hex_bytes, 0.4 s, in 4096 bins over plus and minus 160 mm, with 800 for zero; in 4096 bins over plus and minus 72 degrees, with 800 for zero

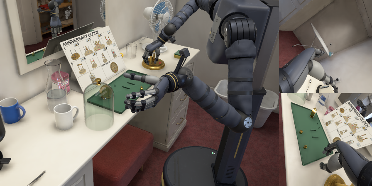R 108 654 1501, -1 100 1, -96 0 -27, 33, tips 15 22 125, 24 69 126, 6 71 126, -10 40 66, -22 39 59. L -13 372 671, -99 -12 -11, -10 -10 99, 96, tips 15 12 123, 21 -106 124, 4 -106 125, -13 -107 122, -28 -104 102. Camera 762, 3 51 86, 100 -5 0

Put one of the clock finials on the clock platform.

9F08EB8FF80080F63AC2980484B7F28007C57FB8007D97FA800800800800800800800800800800800800000800800800800800800800800800800800800800800800
